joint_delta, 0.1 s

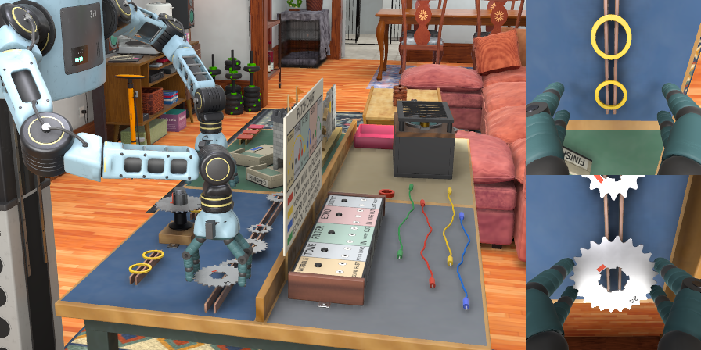R joints 35 37 -44 76 -131 84 -157, 507 -285 874, 0 0 -100, 100 0 0, 87, tips 19 -51 131, 19 52 131, -19 52 132, -19 -52 131. L joints 29 76 -70 120 -124 64 -130, 316 308 875, 0 0 -100, -100 0 0, 109, tips 19 62 132, 19 -63 132, -19 -63 132, -19 63 132. Torso joints 826. Base. Camera 899 -1581 1482, -22 93 -29, 97 23 -1

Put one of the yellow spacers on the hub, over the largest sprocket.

R500500500500500501500485t499515501i502477501m502477501r502521501 L496492497486495492496481t500490499i500511499m500511499r500489499 B500500500
